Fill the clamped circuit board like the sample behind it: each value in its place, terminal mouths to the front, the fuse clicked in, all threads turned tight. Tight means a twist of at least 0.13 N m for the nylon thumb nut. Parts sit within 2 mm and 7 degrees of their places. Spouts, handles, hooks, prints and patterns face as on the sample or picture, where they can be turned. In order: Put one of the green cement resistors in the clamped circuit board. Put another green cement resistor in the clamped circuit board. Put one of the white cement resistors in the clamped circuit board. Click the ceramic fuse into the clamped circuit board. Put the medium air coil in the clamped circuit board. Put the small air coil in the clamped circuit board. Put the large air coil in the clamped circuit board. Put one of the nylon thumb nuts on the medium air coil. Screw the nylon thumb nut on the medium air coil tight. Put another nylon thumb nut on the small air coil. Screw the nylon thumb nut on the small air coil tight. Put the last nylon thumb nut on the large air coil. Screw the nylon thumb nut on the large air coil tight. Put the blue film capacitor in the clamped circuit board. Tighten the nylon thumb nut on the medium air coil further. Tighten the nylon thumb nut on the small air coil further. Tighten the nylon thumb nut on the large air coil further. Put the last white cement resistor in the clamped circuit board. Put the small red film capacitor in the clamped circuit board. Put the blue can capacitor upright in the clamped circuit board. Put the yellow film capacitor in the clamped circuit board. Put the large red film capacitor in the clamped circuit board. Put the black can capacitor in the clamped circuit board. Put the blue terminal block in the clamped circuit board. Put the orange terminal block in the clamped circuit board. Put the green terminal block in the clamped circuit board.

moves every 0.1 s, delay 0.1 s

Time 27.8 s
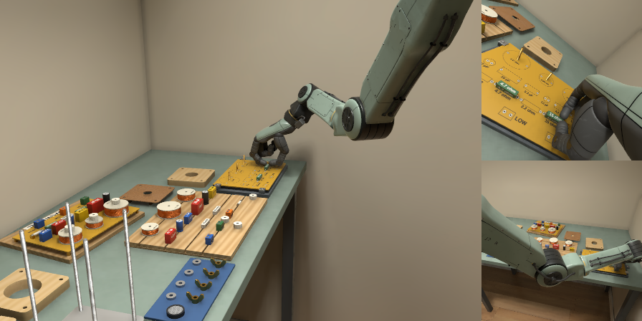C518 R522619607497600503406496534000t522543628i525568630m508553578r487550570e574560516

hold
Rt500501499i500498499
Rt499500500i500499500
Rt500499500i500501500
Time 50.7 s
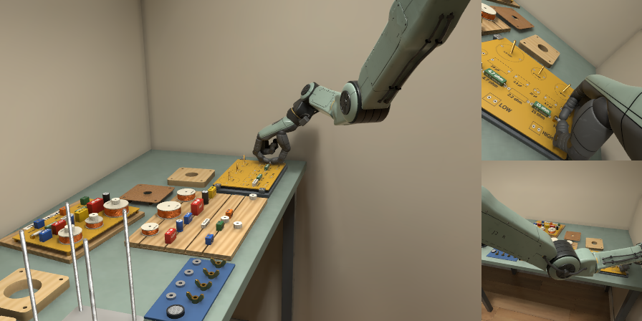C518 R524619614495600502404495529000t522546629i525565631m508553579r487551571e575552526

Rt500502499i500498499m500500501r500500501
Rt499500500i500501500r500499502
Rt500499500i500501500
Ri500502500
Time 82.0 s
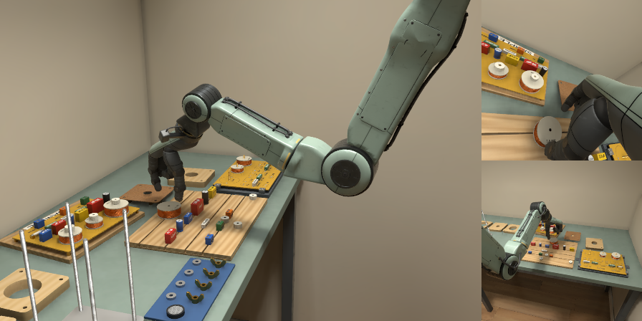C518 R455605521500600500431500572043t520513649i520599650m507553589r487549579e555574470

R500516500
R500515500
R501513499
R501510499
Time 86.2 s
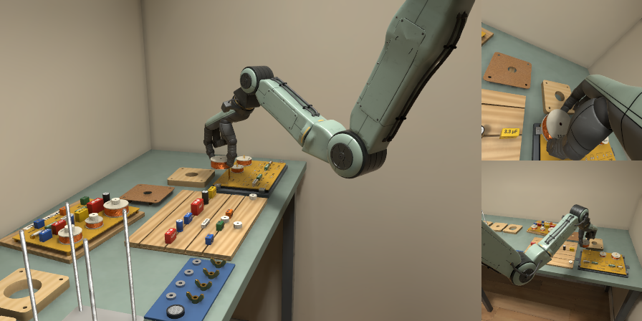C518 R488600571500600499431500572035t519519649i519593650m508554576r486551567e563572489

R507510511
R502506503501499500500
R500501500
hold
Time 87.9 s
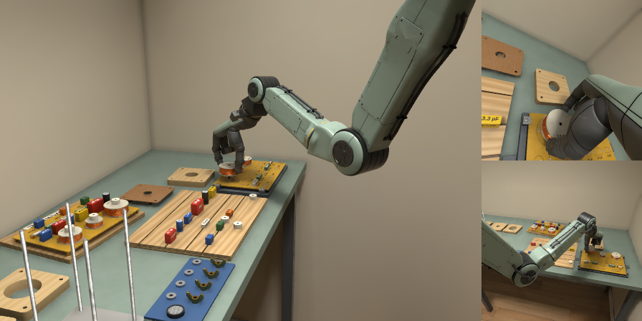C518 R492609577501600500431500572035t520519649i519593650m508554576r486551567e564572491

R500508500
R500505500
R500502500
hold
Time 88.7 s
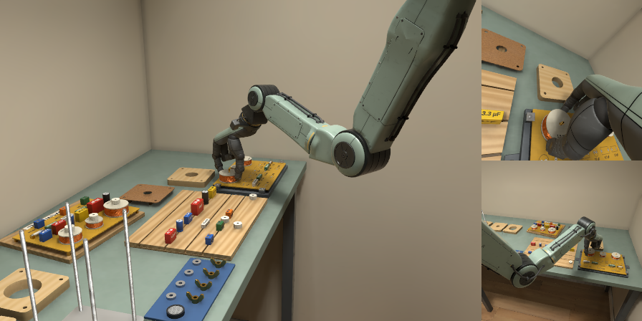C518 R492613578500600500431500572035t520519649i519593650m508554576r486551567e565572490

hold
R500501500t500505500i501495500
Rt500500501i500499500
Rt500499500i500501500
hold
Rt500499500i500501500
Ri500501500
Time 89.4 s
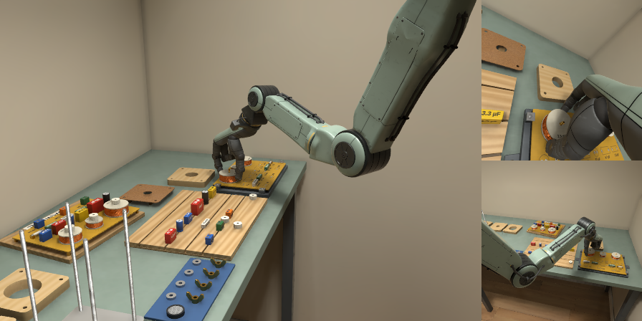C518 R492613578500600500431500572038t519517649i519594650m508554576r486551567e565572490

Rt500496500i500505500
Ri500504500
Rt500498500m500499504r500499504
Rm500499508r500499506
Rm500498509r501499506
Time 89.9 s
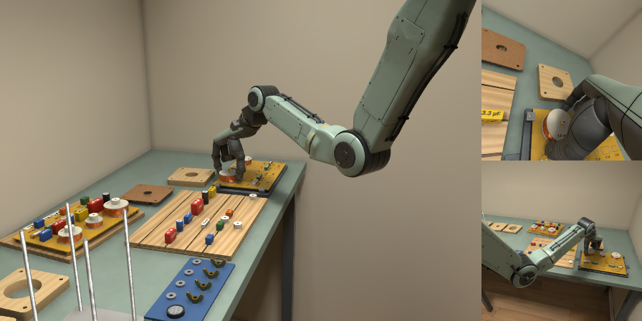C518 R492613578500600500431500572043t519513649i519599650m508553578r486551569e565572490

Rm500500507r501499506
Rm500500505r500499506
Rr500498505
Rm500500502r500499503
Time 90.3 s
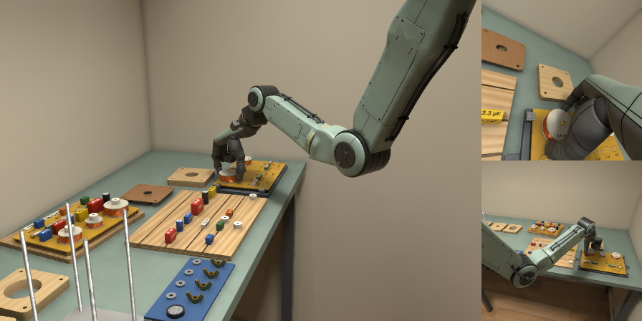C518 R492613578500600500431500572043t520513649i519599650m508552587r487549576e565572490

R500495499
R500487499m500500501
R500481500
R500476501
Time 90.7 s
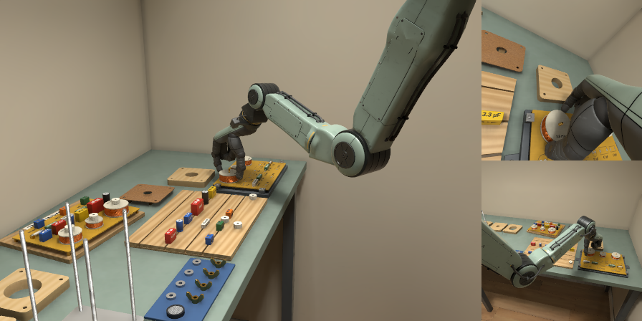C518 R492611577500600500431500572043t520513649i519599650m508552589r487548579e565572490

R500480500
R500490500
hold
hold
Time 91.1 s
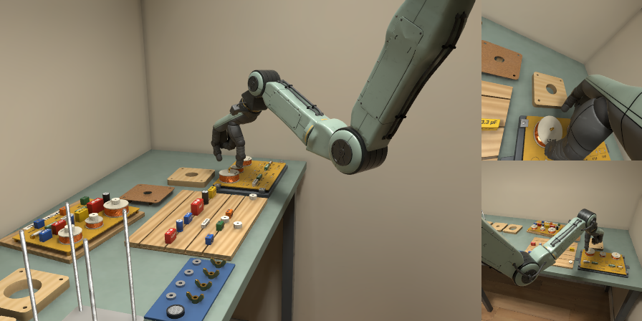C518 R492603577500600500431500572043t520513649i519599650m508552589r487548579e563571492

hold
R504500493500494500500t500503500i500497500
R508500484500488500500t500507500i500493500
R513500474500487500500t500510500i500490500
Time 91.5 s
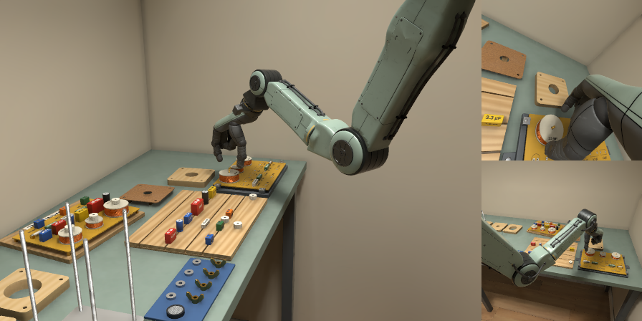C518 R493603575500600500426500568040t520515649i519597650m508552589r487548579e564572491

R518500466500487500500t500511500i501489500
R521500460499487500500t500511500i501489500
R522500457499487500500t500510500i500494500
R522502459499486500500t500504500i500495500
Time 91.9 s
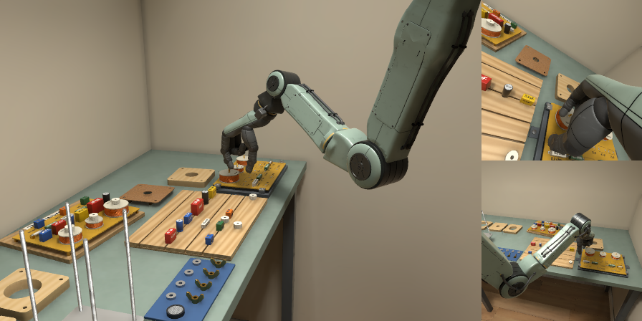C518 R502603557500600501413500549019t519529649i520583650m508552589r487548579e574577479

R519504463499486500500t500500499i500498499
R513508475499487500500t501509498i502489498m500500499r500500499
R507511486499488500500t500502500i500498500m500501500r500500501
R503508494498492499500t501510498i501492498m500500499r500500499
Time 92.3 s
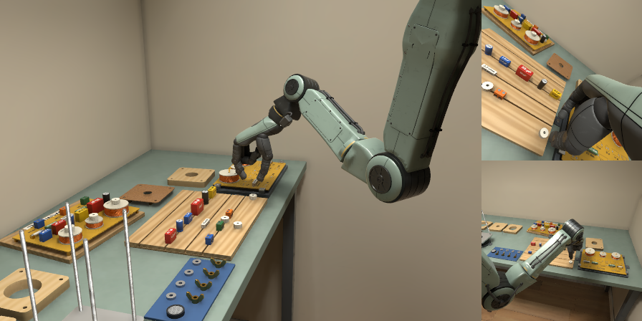C518 R508606546499600501405499531009t520536648i521576649m508552589r487548579e580580471

Rt499497501i499504501m500500501r500500501
R500500501500500500500
hold
Rt500498500
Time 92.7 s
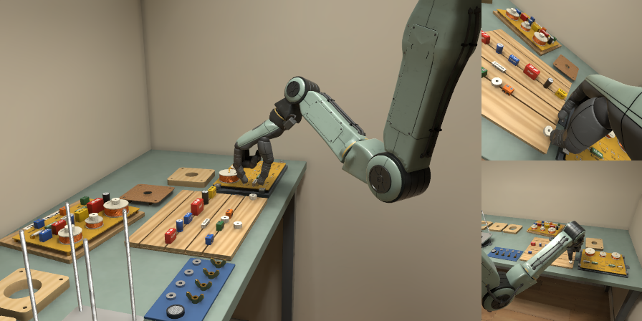C518 R509607545500600500404500528013t519533649i520579650m508552590r487548580e580580472

R500501500
R500504500
R500509499
R500513499
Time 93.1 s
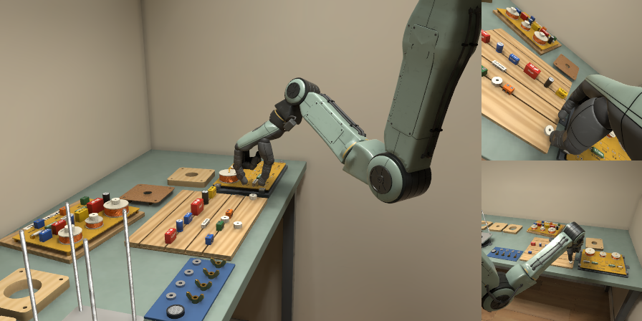C518 R509608545500600500404500529014t519533649i520580650m508552590r487548580e580580472

R500515499
R500515500
R500514500
R501511500
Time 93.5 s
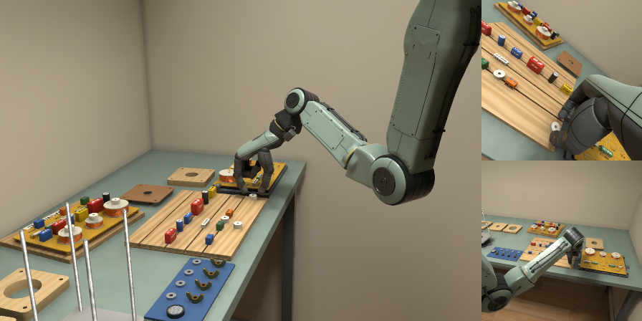C518 R509615545500600500404500529014t519533649i520580650m508552590r487548580e581580470

R501507500
R500503500
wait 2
Rt500504500i500497500
Rt500506500i500495500
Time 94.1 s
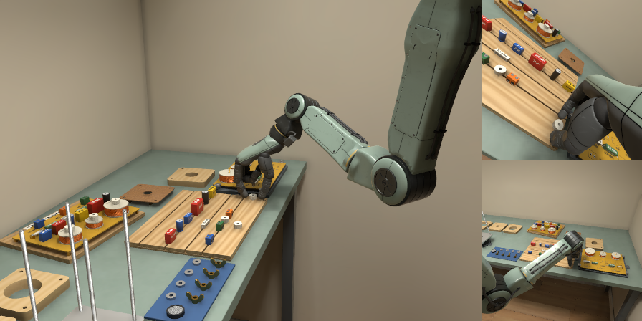C518 R509617545500600500404500529014t519533649i520580650m508552590r487548580e581580469

hold
Rt500505500i501495500
Rt500504500i501495500
Rt500502499i500496499m500500499r500500499
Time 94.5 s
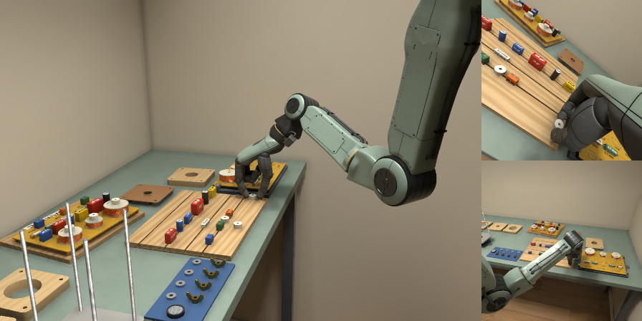C518 R509617545500600500404500529006t519538649i521575651m508552590r487548580e581580469

Rt500504498i500495498m500500496r500500496
hold
Rt501508499i501494499m500500496r500500496
Rt501507499m500500496r500500497
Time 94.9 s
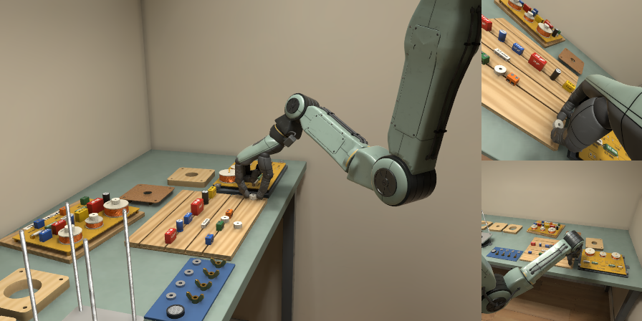C518 R509617545500600500404500529006t519538648i521574650m508553586r487548576e581580469

Rm500500496r500500497
hold
Rm500500497r500501498
hold
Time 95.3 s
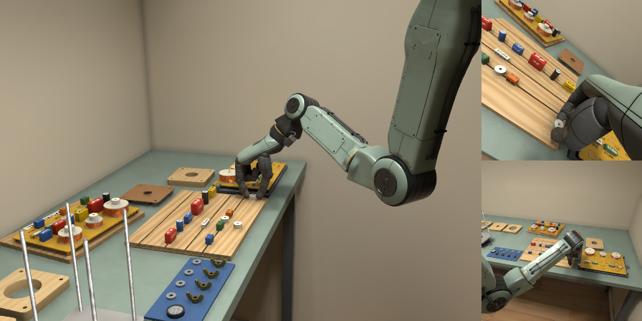C518 R509617545500600500404500529005t520539649i521574651m508553582r487549573e581580469

hold
R500492500
R500483500
R499471503
R499465509
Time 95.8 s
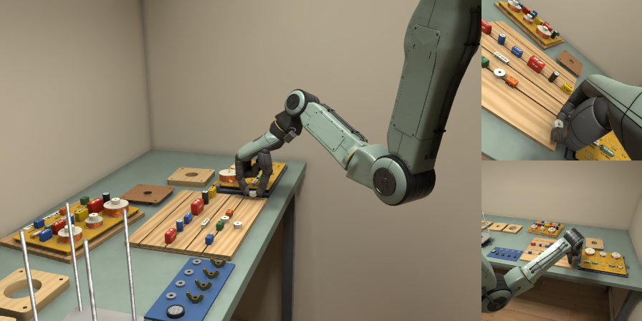C518 R509613545500600500404500529005t520539649i521574651m508553580r487549572e581580470

R498471526
R497484542
R496493551
R496498552
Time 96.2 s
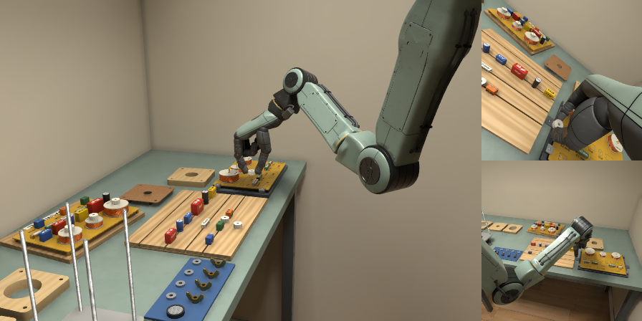C518 R508601559500600500404500529005t520539649i521574651m508553580r487549572e574575486

R496499552
R496499551
R497500552
R496500552
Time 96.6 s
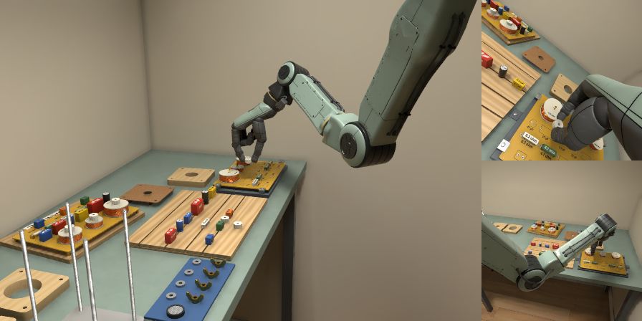C518 R506601582500600499404500528005t520539649i521574651m508553580r487549572e568566505

R496500550
R496500547
R497502542
R497504537
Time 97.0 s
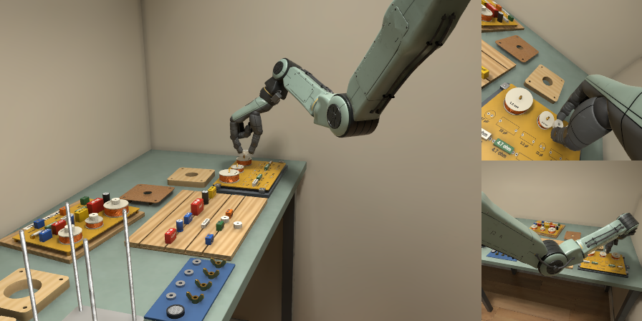C518 R504601604500600499404500528005t520539649i521574651m508553580r487549572e564553522

R498507529
R499511519
R499513509
R499508503
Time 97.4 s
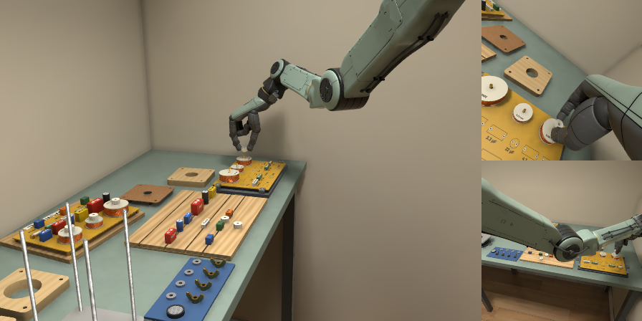C518 R504604614500600499404500528005t520539649i521574651m508553580r487549572e563544530

hold
hold
hold
hold
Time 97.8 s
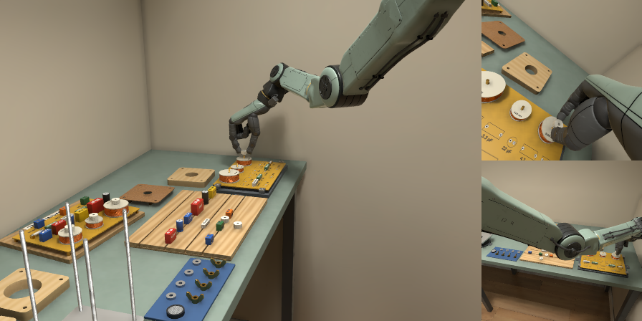C518 R503606615500600500404500529005t520539649i521574651m508553580r487549572e563544531

R500502500
R500504500
R500505500
hold
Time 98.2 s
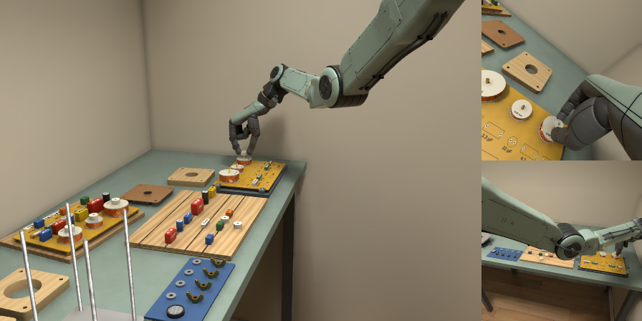C518 R503607615500600500404500529005t520539649i521574651m508553580r487549572e563544531

hold
hold
R500502499
R500503499
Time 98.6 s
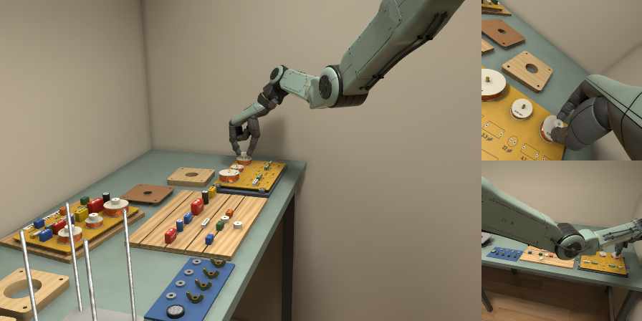C518 R503608615500600500404500529005t520539649i521574651m508553580r487549572e563544531

R500503500
R500503500
hold
hold
Rt501505499i500495499r500501499
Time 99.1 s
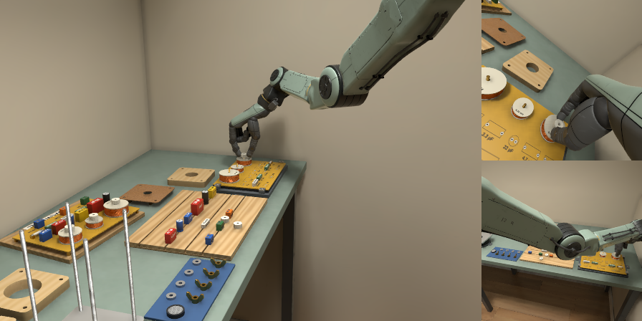C518 R503609615500600500404500529005t520539649i521574651m508553580r487550571e563544531

Rt500502500i500498500r500500499
Rt500499500i500501500r500499500
Rr500499501
Rt500499500i500501500
Rt500499500i500501500
Rt500497500i499503500
Rt500495499i499505499m500500503r500500502
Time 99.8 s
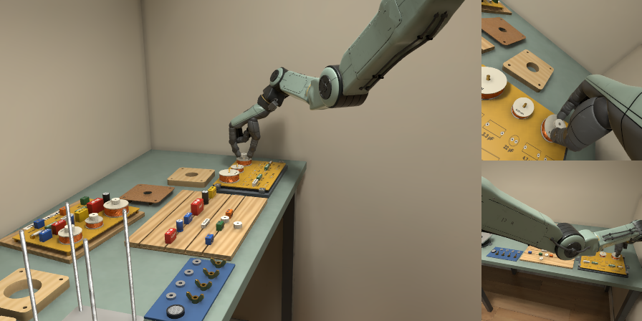C518 R503609615500600500404500529008t519537649i521576651m508553580r487549572e562544531

Rt500497499m500501504r500500505
Rt500498500i500502500m500501505r500499506
R500500502m499501504
R503500509i500499500r500500503
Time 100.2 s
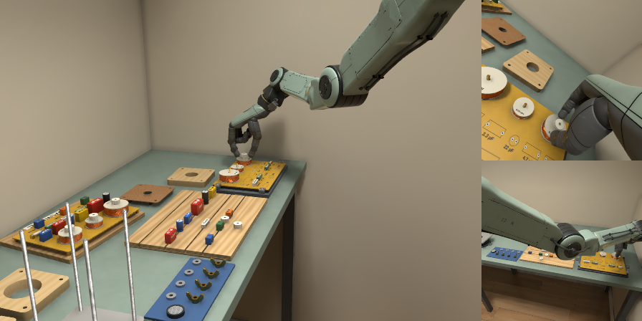C518 R503610615500600500404500529015t519533649i520580650m508553585r487548578e562543531

R505501515m500500502
R503501511m500500502
R501500503
R500499500m500500502
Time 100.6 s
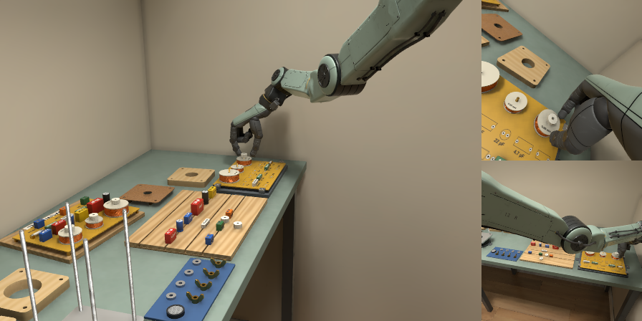C518 R505610620500600500404500529014t519533649i520579650m508553587r487549580e562537536

Rm500499501
R499500500t500502500i500498500m500499502
R495500502t500506500i500495500
R491500502i500495500
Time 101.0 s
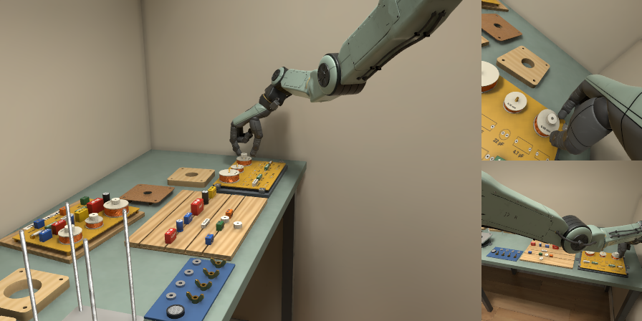C518 R504610620500600500404500529012t519534649i520579650m508552589r487549580e562536536

R492500493t500502500i500498500
R495500483t501505499i501495499m500500498r500500499
R494500478t502505499i501494499m500499496r500500496
R492501476t505507499i501495499
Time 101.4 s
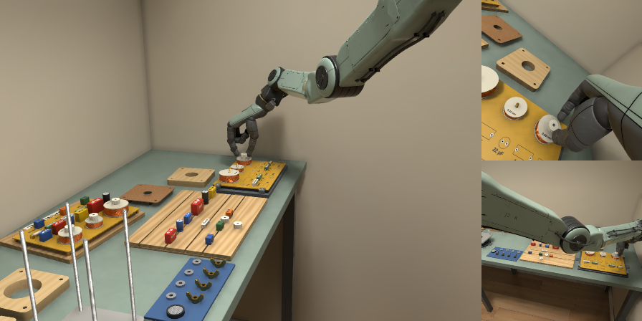C518 R502610617500600500404500529008t515536649i521574650m508552590r487549579e561540533

R499501481m500500496r500500496
R510501490t503505500i499503501m500500503r500500503
R514500504m500500503
R510500516r500500504
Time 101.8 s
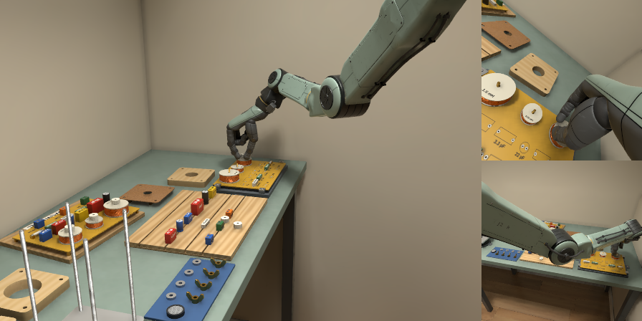C518 R503610610500600500404500529001t520541649i521571650m508552587r487548577e564549526

R508500522t500499500m500501501
R510500525m500501501
R503501520500501499500
R490501510i501495499
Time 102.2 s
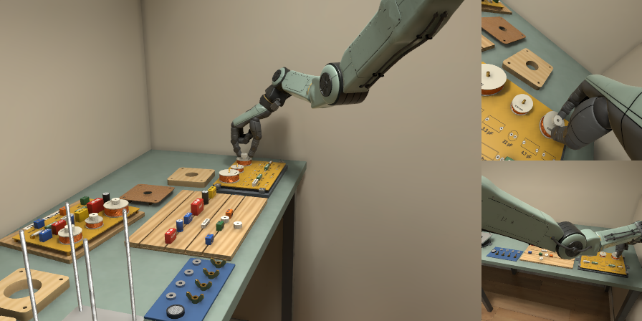C518 R505610618500600500404500528005t520540649i520577651m508552589r487549580e563541533

R486500496i500498499
R489500484
R492500478i500501500
R492500476
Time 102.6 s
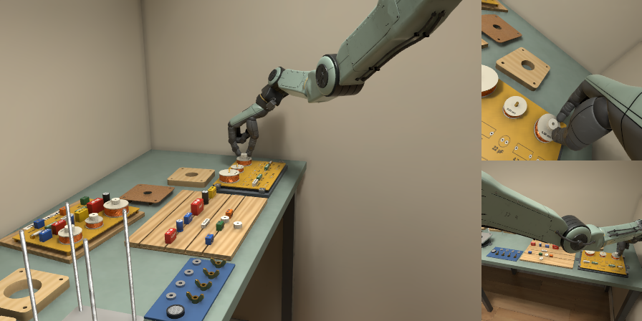C518 R502610617501600500404500529007t514536649i521571650m508553590r487549580e561543531

R497501480t507507499
R508501488t506508498
R514501501t501502499
R512500514
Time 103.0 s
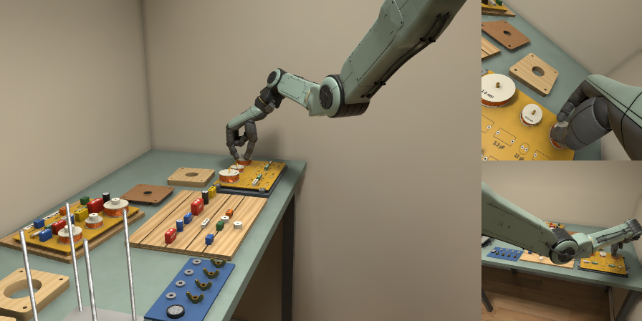C518 R502610610500600500404500529003t521540649i521572650m508553590r487549580e563549525

R509500522
R509500525t499499501
R505501522i499495499
R492501513i500493499
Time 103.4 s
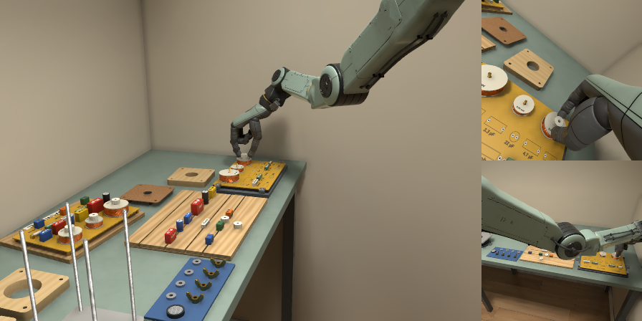C518 R505610617500600500404500528006t520540648i521578651m508553590r487549580e563541533

R486500499
R488500486
R492500479i500501500
R492500476
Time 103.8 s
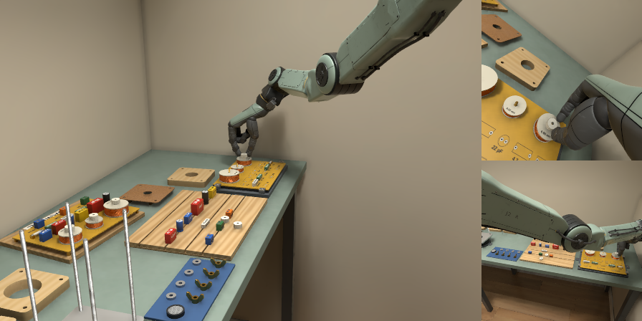C518 R502610617501600500404500529006t514536649i521571650m508553590r487549580e561542532

R495501479t507506499
R505501486t507508498i500501500
R514500498t502503499
R513500512t499500500
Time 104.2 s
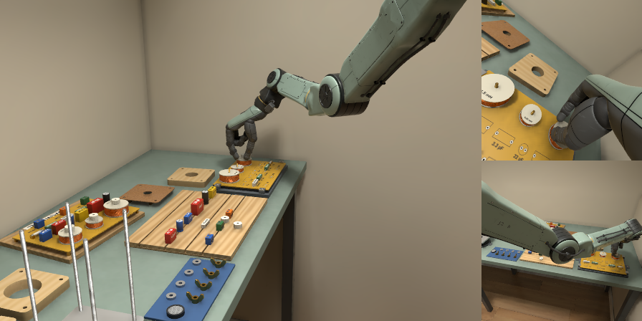C518 R502610610500600500404500529002t521541648i521572650m508553590r487549580e563549525

R509500521
R509500524
R506501523i499496499
R495501515i500493499
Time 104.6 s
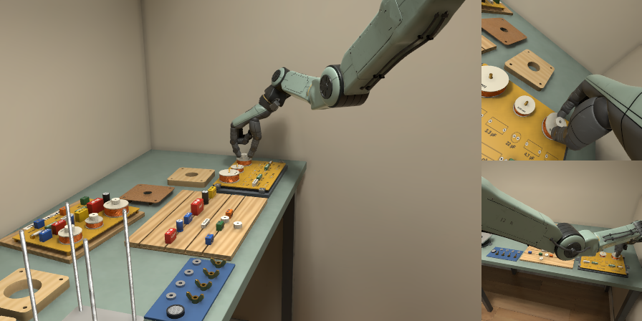C518 R506610618500600500404500529005t520540649i521577651m508553590r487549580e563539535

R487500503i500496499
R487500488
R491500480i500501500
R493500477t503501500
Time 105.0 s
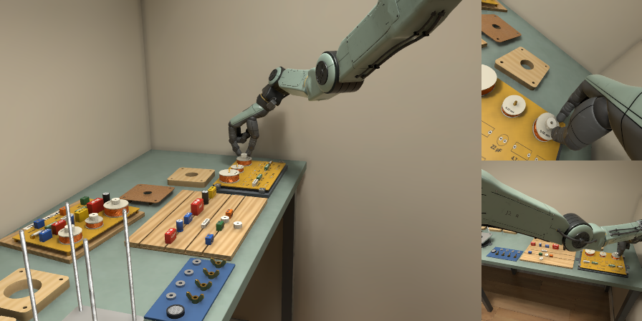C518 R502610619500600500404500529004t517539649i521571650m508553590r487549580e561538535

R494501477t507504500
R502501483t508507499
R512500495t503504499
R514500510t500501499
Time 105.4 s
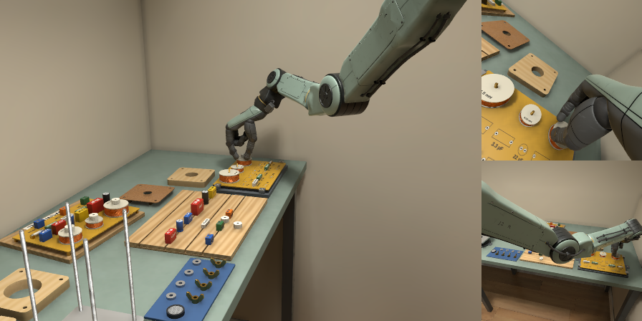C518 R502610610500600500404500529003t521540649i521572650m508553590r487549580e563550525

R510500520t498499500
R508500523
R508501524
R498501517
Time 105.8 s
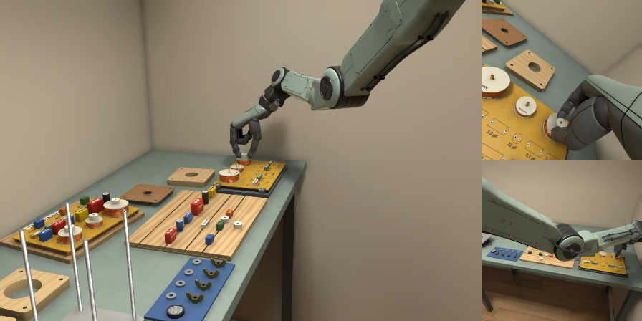C518 R505610616500600500404500528007t520540648i521579651m508553590r487549580e563543532

R488501506i500496499
R486500491
R490500481i499500500
R492500476t504503500
